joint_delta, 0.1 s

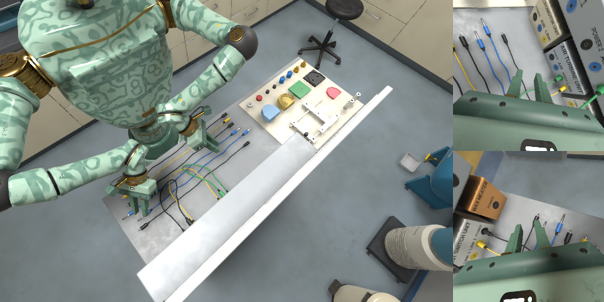R joints 101 34 -122 122 87 -114 11, 459 -237 102, 47 -45 -76, -81 -57 -16, 25. L joints 106 9 -119 115 101 -117 27, 450 98 134, 55 40 -74, 77 -57 26, 25. Torso joints 366. Base. Camera 719 -128 855, -29 31 -91, 67 75 4

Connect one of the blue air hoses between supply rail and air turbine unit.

R513464492466613476576500 L499507469483567506541500 B500500500
